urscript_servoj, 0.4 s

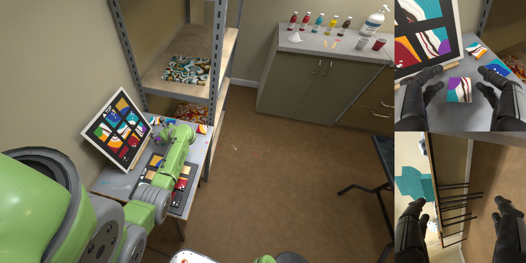R joints 0 -32 45 22 119 129 124, -14 -262 740, -90 -26 -36, 35 10 -93, 126, tips 18 -74 147, 18 74 147, -18 74 147, -18 -74 147. L joints 5 2 33 51 108 79 -37, 592 417 907, 30 73 -61, 92 -38 0, 65, tips 18 41 146, 18 -40 147, -18 -41 146, -18 40 147. Torso joints 814. Base. Head 20 51. Camera 103 27 1655, 59 22 -78, 35 -94 0
servoj([-0.0006, -0.5545, 0.7805, 0.3878, 2.0686, 2.2504, 2.1678]) # right
rq_move(0) # right
set_thumb([0.018, -0.074, 0.147]) # right
set_index([0.018, 0.074, 0.147]) # right
set_middle([-0.018, 0.074, 0.147]) # right
set_ring([-0.018, -0.074, 0.147]) # right
servoj([0.0835, 0.0417, 0.5767, 0.8921, 1.8836, 1.3709, -0.6450]) # left
rq_move(124) # left
set_thumb([0.018, 0.041, 0.146]) # left
set_index([0.018, -0.040, 0.147]) # left
set_middle([-0.018, -0.041, 0.146]) # left
set_ring([-0.018, 0.040, 0.147]) # left
set_torso([0.814])
set_base([0.000, 0.000, 0.0000])
set_head([0.3555, 0.8916])

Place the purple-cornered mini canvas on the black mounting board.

servoj([0.0830, 0.0907, 0.5023, 0.8357, 1.8766, 1.3059, -0.5523]) # left
rq_move(123) # left
set_index([0.018, -0.041, 0.147]) # left
set_middle([-0.018, -0.040, 0.146]) # left
set_base([0.000, 0.000, -0.0001])
set_head([0.3529, 0.8919])
